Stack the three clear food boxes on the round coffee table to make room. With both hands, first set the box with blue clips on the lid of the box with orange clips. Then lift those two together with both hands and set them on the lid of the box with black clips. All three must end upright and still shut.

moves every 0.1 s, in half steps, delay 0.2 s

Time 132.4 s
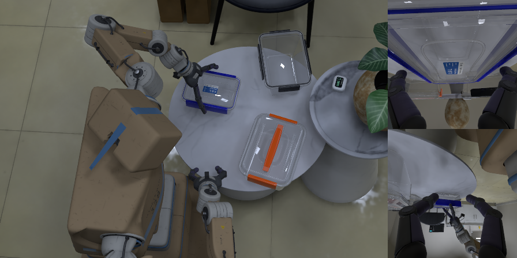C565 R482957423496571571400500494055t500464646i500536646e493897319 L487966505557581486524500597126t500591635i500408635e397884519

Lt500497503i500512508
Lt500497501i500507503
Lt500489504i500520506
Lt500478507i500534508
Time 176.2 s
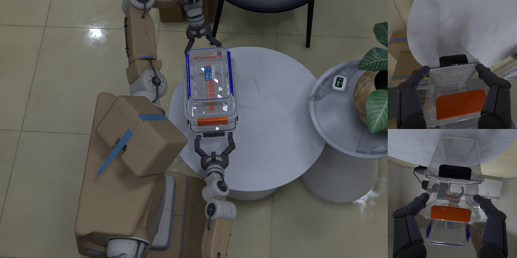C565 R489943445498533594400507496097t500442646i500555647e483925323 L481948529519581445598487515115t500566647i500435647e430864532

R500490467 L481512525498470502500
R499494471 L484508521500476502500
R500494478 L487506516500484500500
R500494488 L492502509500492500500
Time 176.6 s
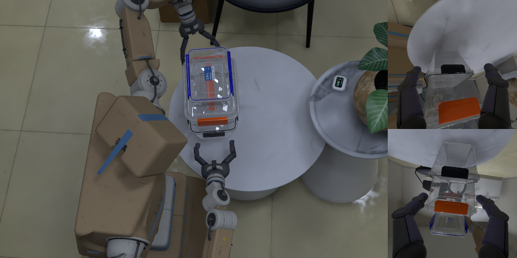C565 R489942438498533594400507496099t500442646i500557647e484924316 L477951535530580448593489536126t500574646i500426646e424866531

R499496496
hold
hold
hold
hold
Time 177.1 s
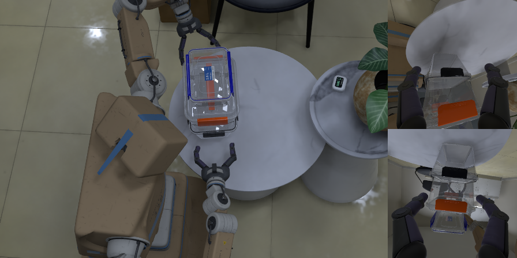C565 R489942436498533594400507495099t500442646i500557647e484924315 L476951537532580449591489539126t500575646i500426646e423866531

L500496498
L502496498
hold
L498496500
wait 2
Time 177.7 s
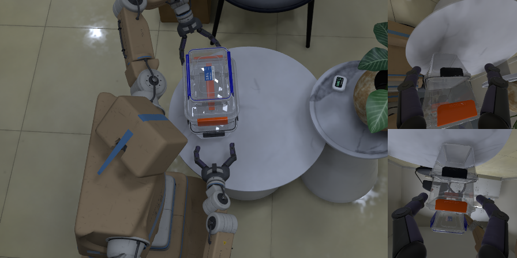C565 R489942436498533594400507495099t500442646i500557647e484924315 L477951537531580449591489539126t500575646i500426646e423866531

R498490498e497494504 L500490498e502494500
R498478498e495484503 L500478498500500498500e504474501
R498466500500500498500e493472505 L498466498e504456501
R498458500e491464506 L498456500e504446501
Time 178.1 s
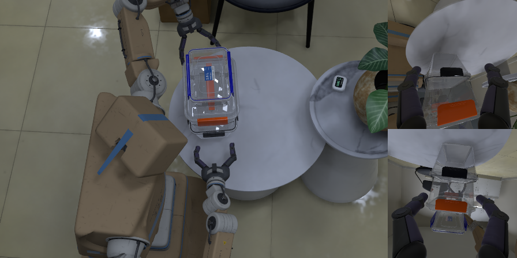C565 R489940436498533594400507495099t500442646i500557647e483923315 L477950537532580449591489539126t500575646i500426646e423864531

R498448498e493456505 L498446500e504442501
R498444498e495452505 L498444498e502442500
R498452500e495454505 L498452498e504448501
R498456500e495456505 L500456498e504452503
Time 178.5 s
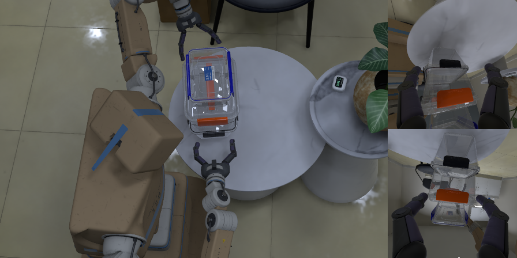C565 R489930436498533594400508495099t500442646i500557647e482914316 L477940537532580449591488539126t500575646i500426646e423851531

R498456498e493456503 L500456498e504454503
R498456498e493456503 L498454498e504454503
R498456498e495456505 L496456497e504456503
R498454500e495456505 L498454500e504454501
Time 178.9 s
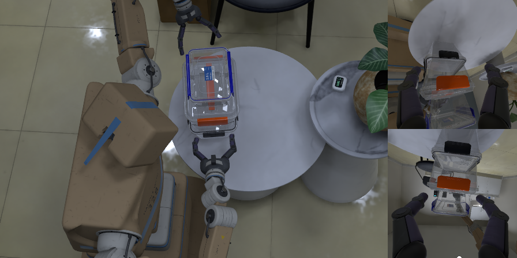C565 R489921436498533594400508495099t500442646i500557647e480904316 L477931537532580449591488539126t500575646i500426646e423840531

R498456500e495456505 L498454500e504454501
R498458498e495458505 L498456498e504456501
R498458498e495458505 L498458498e506458501
R498456498e495458505 L498456500e506456501
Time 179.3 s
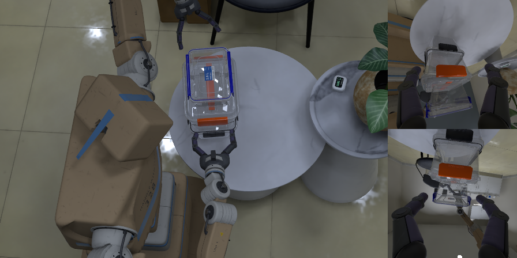C565 R489912437498533594400508495099t500442646i500557647e479895316 L477922537532580449591488539126t500575646i500426646e423830531

R498460500e495460505 L498458500e508456501
R498468500e493464505 L498466498e510460502
R498478498e491472504 L498478498e511470504
hold
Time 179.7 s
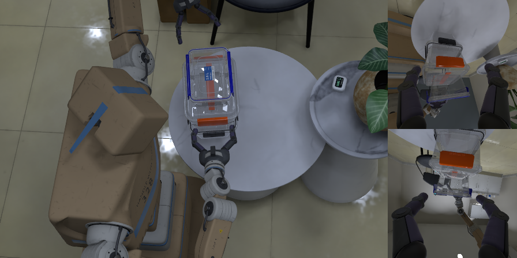C565 R489904437498533594400508495099t500442646i500557647e477887317 L477914537532580449591488539126t500575646i500426646e424820531

R498498500500500502500
hold
R498494498
hold
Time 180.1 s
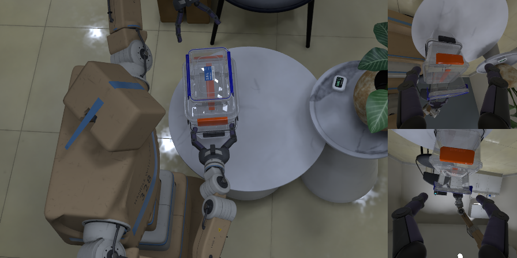C565 R489903437498533594400507495099t500442646i500557647e477885317 L477912537532580449591488539126t500575646i500426646e425818531

hold
Le514488499
Le525480497
Le529482497
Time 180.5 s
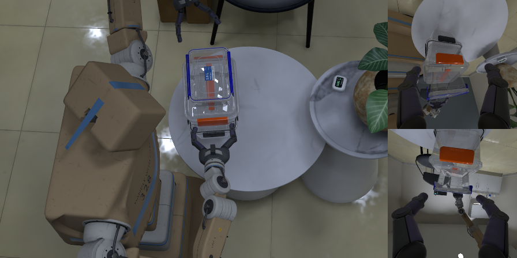C565 R489902436498534594400507495099t500442646i500557647e477885317 L477912537532580449591488539126t500575646i500426646e426817531

Le529486497
Le529490497
Le527496499
Le531498500
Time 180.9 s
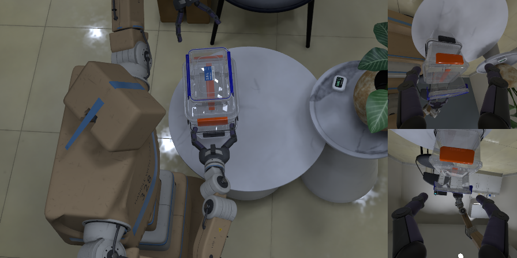C565 R489902436498533594400507495099t500442646i500557647e477885317 L477912537532580449591489539126t500575646i500426646e432813530

Le535502500
L498496498500500500500e535506500
Le533510500
Le533512500
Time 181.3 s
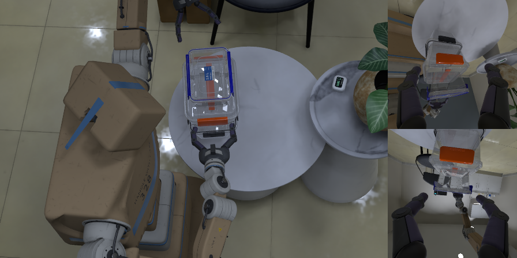C565 R489902436498533594400507495099t500442646i500557647e477885317 L477912537531580449591489539126t500575646i500426646e439812530

Le532516502
Le530520502
Le530524502
Le526526503
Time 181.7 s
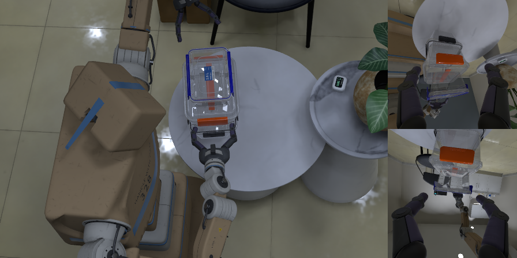C565 R489902436498534594400507495099t500442646i500557647e477885317 L477912537531581450591489539126t500575646i500426646e446815529

L503498505500498502500
L509504516499494508500
L510514524497490514500
L505526529498484520500
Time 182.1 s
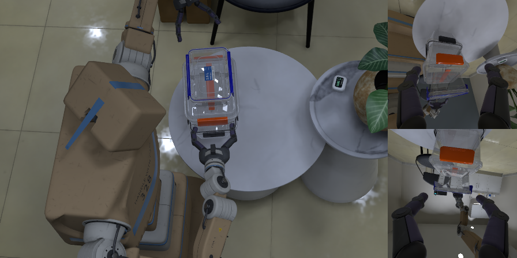C565 R489902436498533594400507495099t500442646i500557647e477885317 L477913538530581450591491540126t500575646i500426646e450818530

L494538523500476522500
L479544512500472520500
L468548498501468514500
L459550488504466511500e506514501
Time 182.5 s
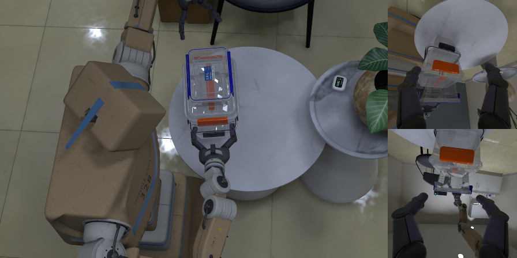C565 R489902436498534594400507495099t500442646i500557647e477885317 L478920544525584452585505552126t500575646i500426646e449824531

L455552477507464507500
L455552467505464505500
L457552459506466501500
L458552453504466499500
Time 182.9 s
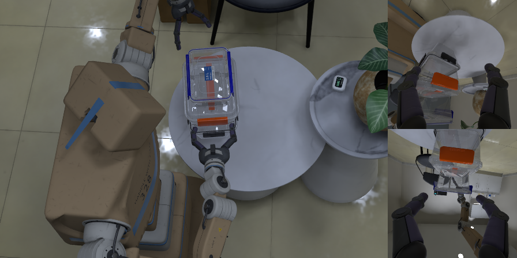C565 R489902436498534594400507495099t500442646i500557647e477885317 L469932541530587461568509573126t500575646i500426646e449826531

L461550446505464497500
L465550438505464493500
L470550433504466491500
L471552425502466488500
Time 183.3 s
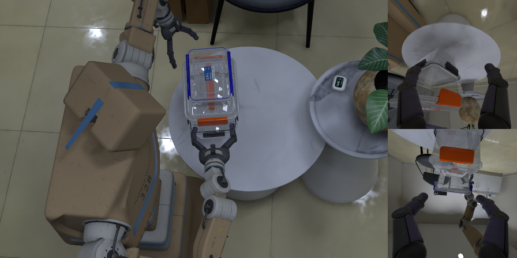C565 R489902436498534594400507495099t500442646i500557647e477885317 L461944531540588473547505588126t500575646i500426646e445832533

L480548421502466488500
L485546416503466486500
L491546409501468486500
L496544404501470486500
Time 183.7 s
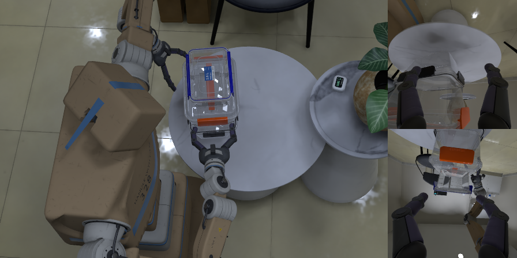C565 R489902436498534594400507495099t500442646i500557647e477885317 L456955515553584487523501597126t500575646i500426646e433848533

L503538407501474486500
L507536408501478486500
L510526425500482488500
L508516447500488492500
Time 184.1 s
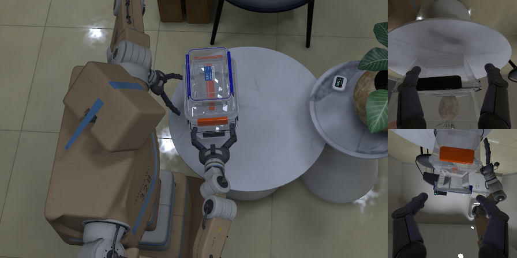C565 R489902436498534594400507495099t500442646i500557647e477885317 L456965495563578499502499600126t500575646i500426646e418870524

L504508470499494496500
L502502488
hold
hold
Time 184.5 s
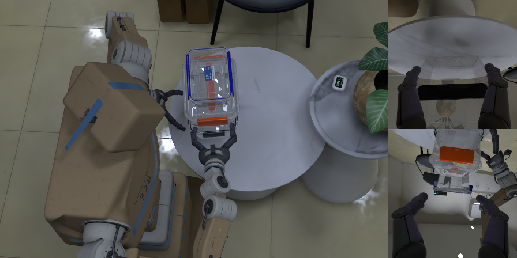C565 R489902436498534594400507495099t500442646i500557647e477885317 L458968486566575504494500600126t500575646i500426646e414877518

hold
hold
L498506500
L500518500500500498500
L506522499
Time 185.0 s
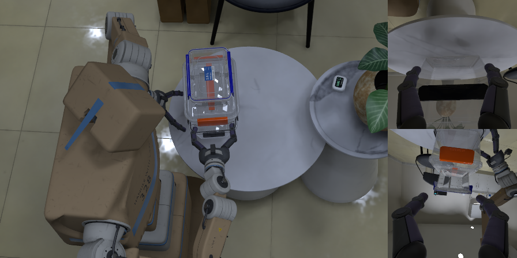C565 R489902436498533594400507495099t500442646i500557647e477885317 L458969486566575504494500600126t500575646i500426646e414878518

L510518500
L516510501
L522502500
L524498501
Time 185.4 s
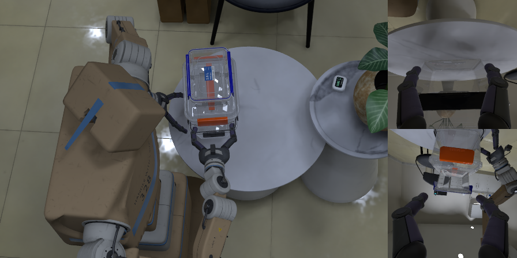C565 R489902436498534594400507495099t500442646i500557647e477885317 L460973486567574504494500600126t500575646i500426646e415880516

L522496500
L523496498500498500500
L523496496500496500500
L522498494500494500500
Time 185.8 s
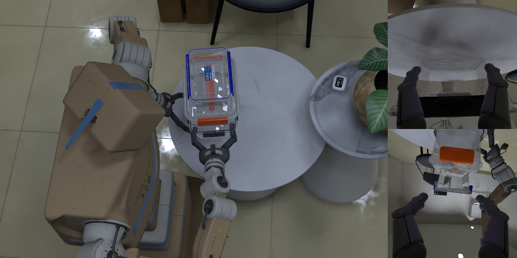C565 R489902436498534594400507495099t500442646i500557647e477885317 L465974486567574504494500600126t500575646i500426646e417880517

L522498494500490500500
L522496494500488500500
L524496492500488500500
L524496492500488500500i500501501
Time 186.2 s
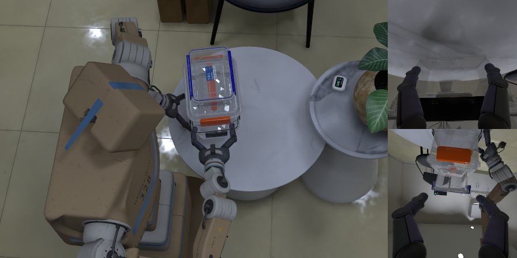C565 R489902436498533594400507495099t500442646i500557647e477885317 L470974485566574508488500599126t500575646i500425646e418883516

L523496494500486498500
L527496495500486498500
L529496495500484500500
L533496496500482500500
